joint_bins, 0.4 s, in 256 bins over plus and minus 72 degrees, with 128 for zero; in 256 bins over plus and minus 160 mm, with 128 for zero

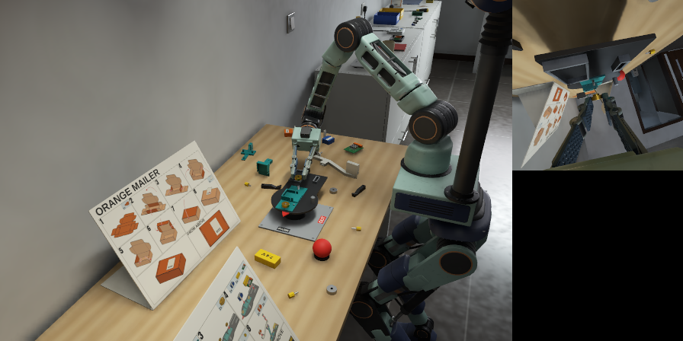R joints 19 48 -1 110 55 83 19, 408 103 119, -17 93 -34, -98 -18 1, 23. Torso joints 287. Base. Camera -34 1289 865, 39 -77 -50, -90 -43 -4

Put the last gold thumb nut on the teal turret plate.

128 130 128 129 129 126 126 0 128 128 128 128
